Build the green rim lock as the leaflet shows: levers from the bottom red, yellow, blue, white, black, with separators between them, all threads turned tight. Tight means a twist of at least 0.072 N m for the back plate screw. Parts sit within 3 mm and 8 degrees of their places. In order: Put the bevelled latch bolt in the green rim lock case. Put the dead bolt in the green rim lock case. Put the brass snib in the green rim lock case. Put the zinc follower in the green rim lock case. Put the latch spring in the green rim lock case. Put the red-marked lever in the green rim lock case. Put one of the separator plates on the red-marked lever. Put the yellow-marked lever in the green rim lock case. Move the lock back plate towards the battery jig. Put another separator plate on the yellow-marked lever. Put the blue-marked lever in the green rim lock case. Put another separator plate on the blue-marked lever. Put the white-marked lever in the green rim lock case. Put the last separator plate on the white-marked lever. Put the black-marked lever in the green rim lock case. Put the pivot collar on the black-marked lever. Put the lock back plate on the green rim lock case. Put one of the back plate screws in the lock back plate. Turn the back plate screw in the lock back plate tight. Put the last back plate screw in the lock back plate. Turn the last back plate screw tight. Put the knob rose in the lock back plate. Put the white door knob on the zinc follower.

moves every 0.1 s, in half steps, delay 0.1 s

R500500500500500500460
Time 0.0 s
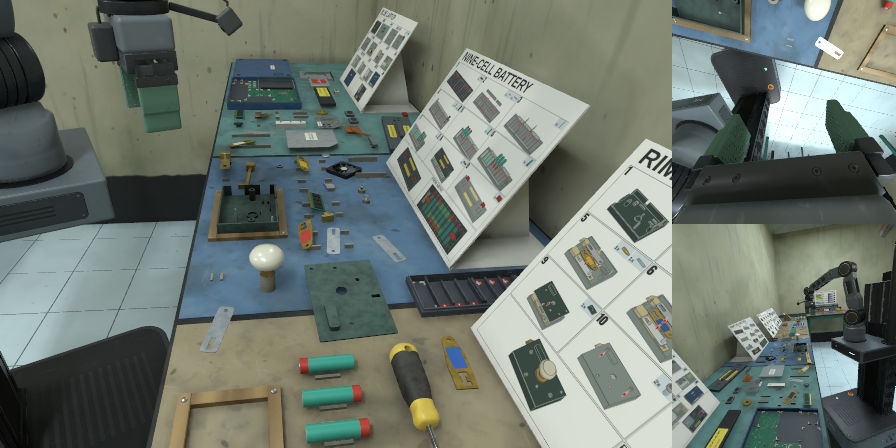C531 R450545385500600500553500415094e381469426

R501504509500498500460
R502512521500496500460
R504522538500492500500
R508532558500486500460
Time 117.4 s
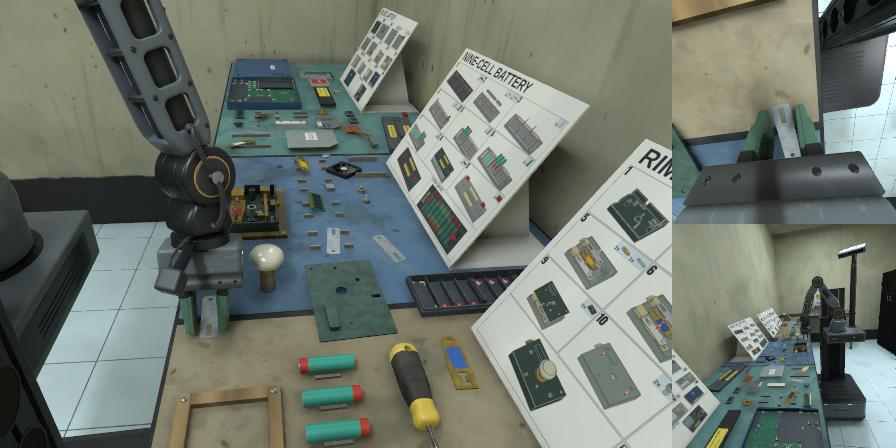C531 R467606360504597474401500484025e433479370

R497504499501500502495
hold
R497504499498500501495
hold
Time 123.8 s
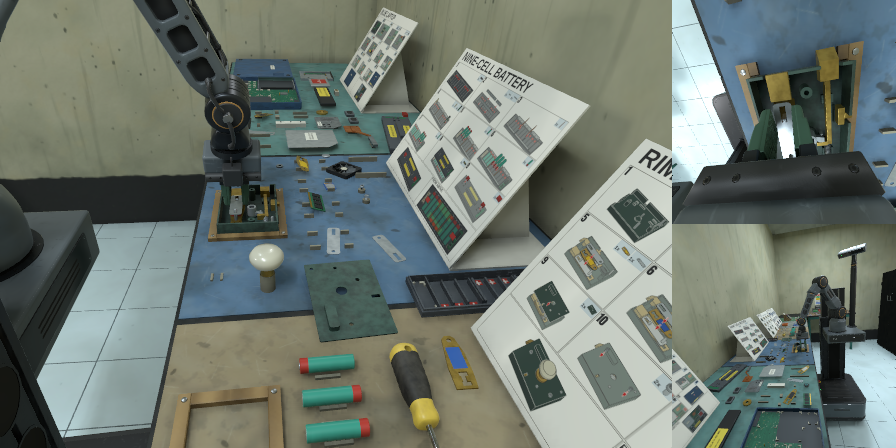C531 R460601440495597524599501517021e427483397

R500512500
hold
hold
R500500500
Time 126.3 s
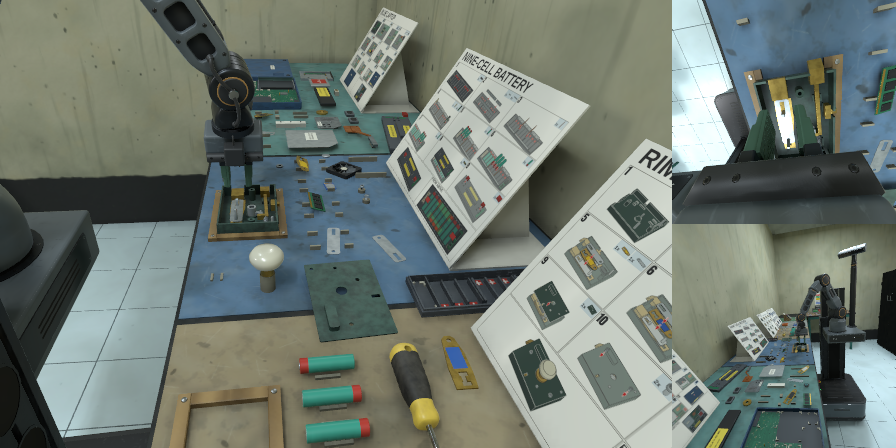C531 R461593443496597523599500517027e423480395

R533484598486500497500
R537480608483500497500
R539480611481500496500
R538480609483500497500
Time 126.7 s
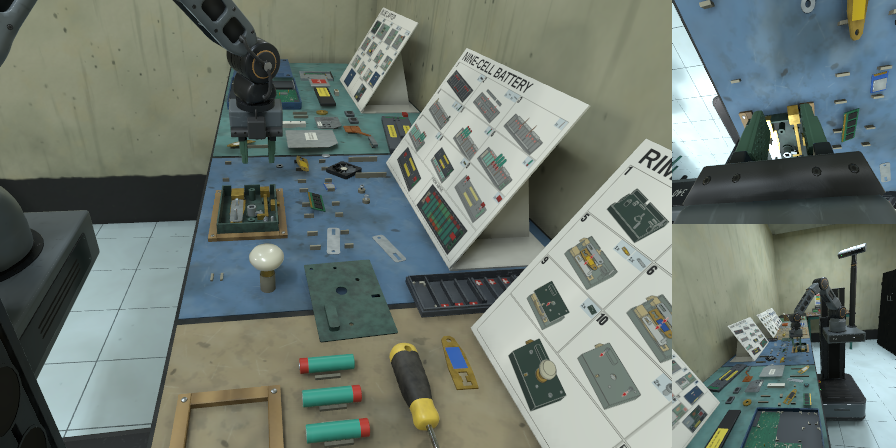C531 R468589464498599513598500517040e426488407

R534482600488500496500
R530484586491500497500
R520490561494500499500
R513494537
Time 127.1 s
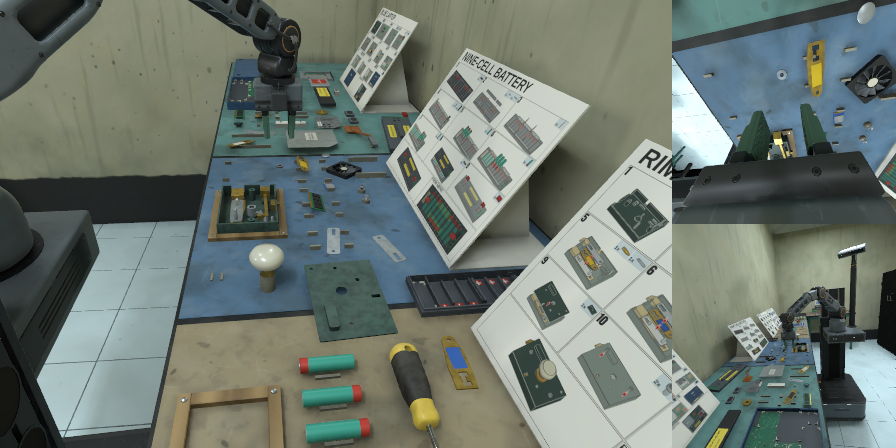C531 R475585486500600501599500517040e430504421

R507496517
hold
R500498500
hold
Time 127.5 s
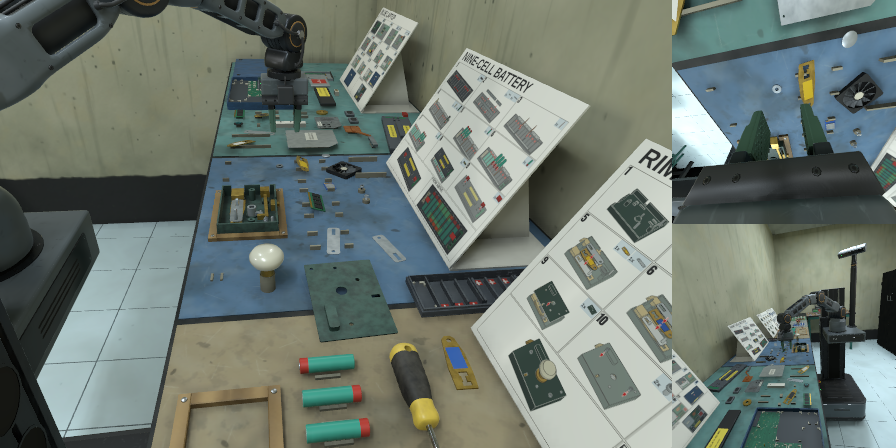C531 R477584491500600500599500517040e432510424

R502498499499500498500
B506500498
B515500495
B516500494
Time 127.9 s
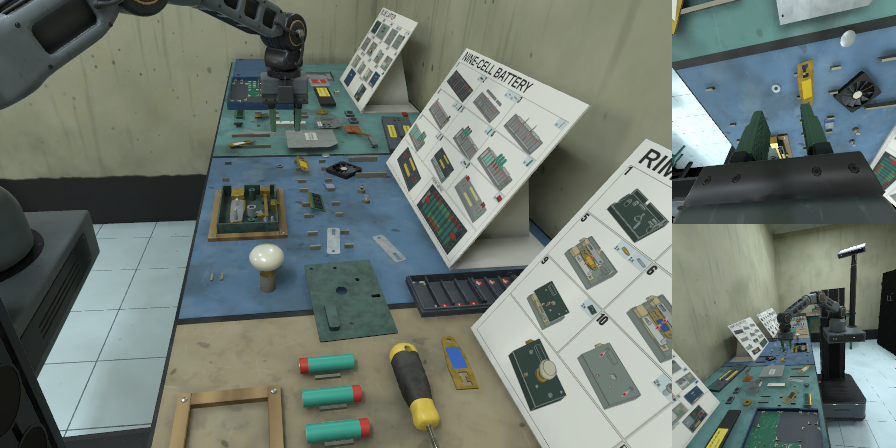C531 R477583491500600500599500517040e431510425

B509500496
hold
hold
hold
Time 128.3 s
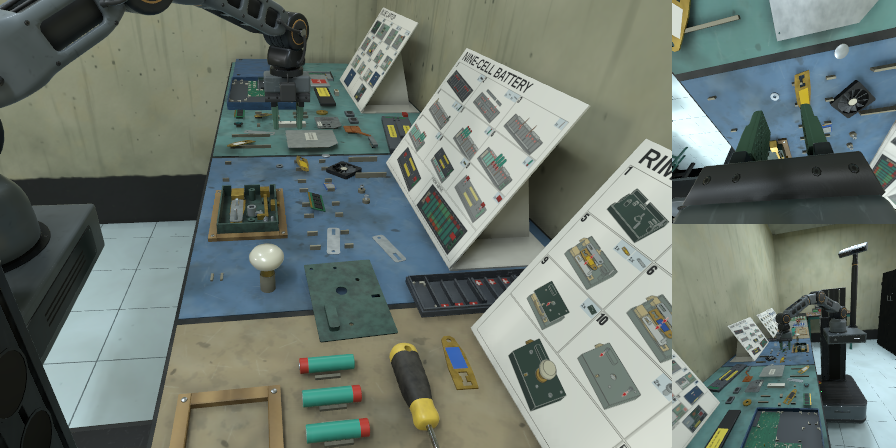C531 R478584495500600500599500516040e431510429

R509510503
R521522503
R535536505
R542544508
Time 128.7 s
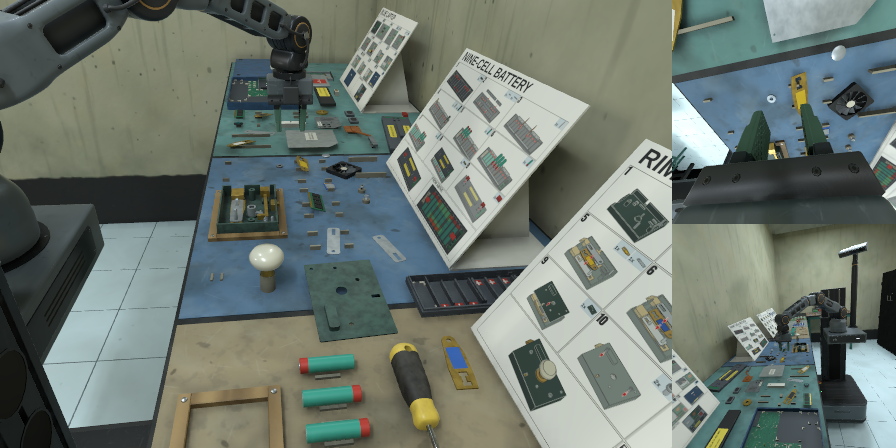C531 R480586495500600500599500516040e433513430

R533538506
R521522503
R508508502
hold
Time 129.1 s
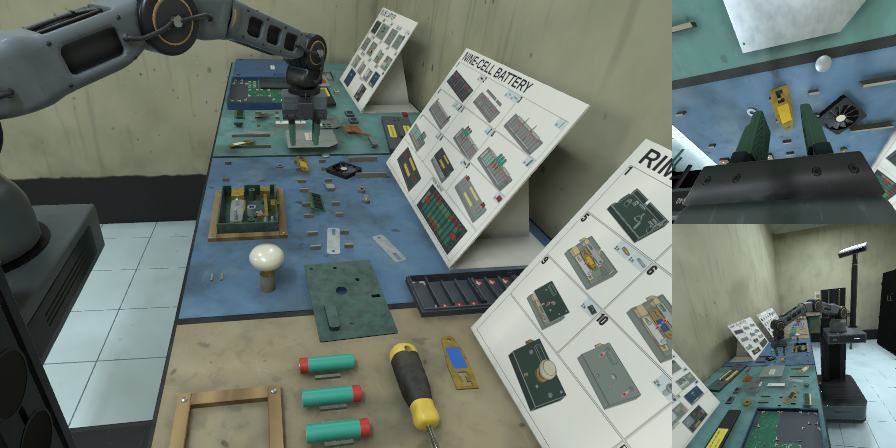C531 R488594497500600500599500516040e437524432

hold
R500500500
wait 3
R498504501506500498460
R497508502511498498500
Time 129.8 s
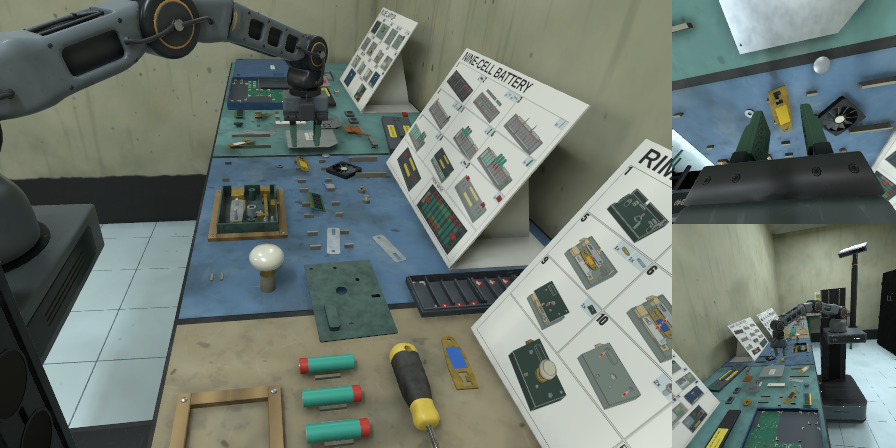C531 R488594497500600500599500516040e438525432

R494508502511498495500
R494510502511500495500
R494508502513500494500
R497508502513498494500
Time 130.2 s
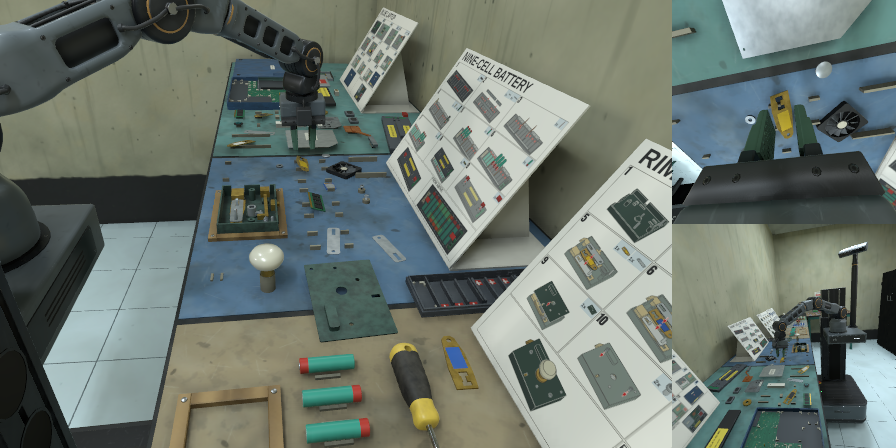C531 R487596497503600508599495517022e436519430

R496508501512498497500
R496508501512500497500
R496508501511500495500
R496510501511500495500
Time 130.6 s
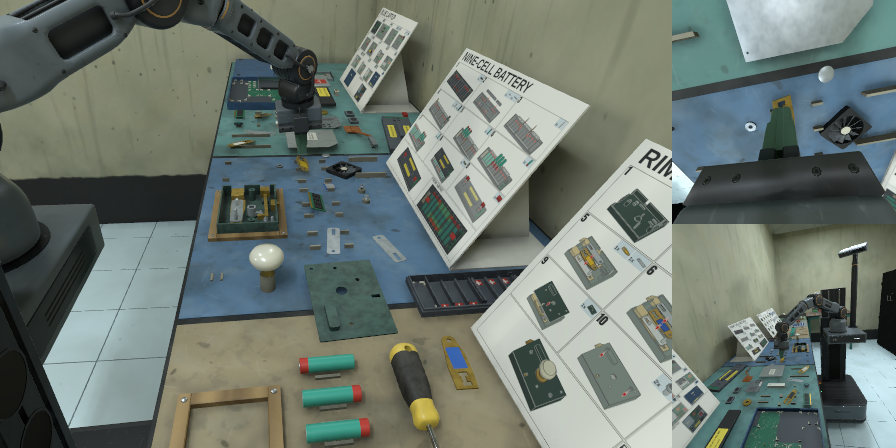C531 R486598498507598518598490517000e435514428

R497514502
R500516500
R500518500
R500518500
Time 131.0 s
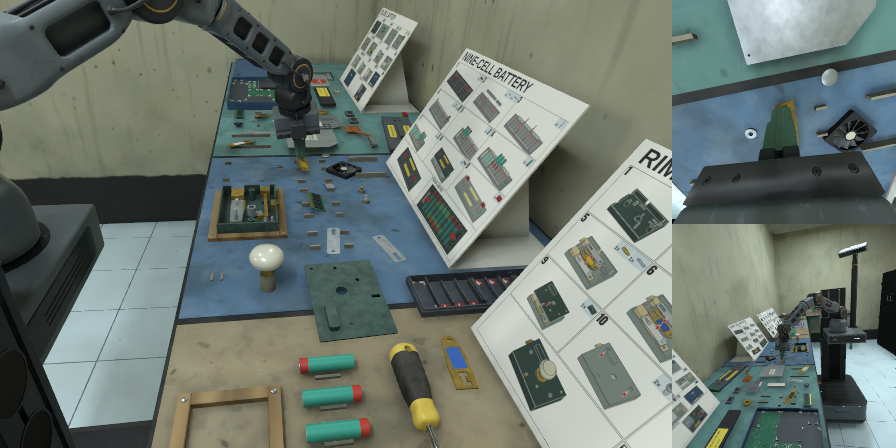C531 R485601498509597523598487516000e435513428

hold
hold
hold
R494506499
R489506498
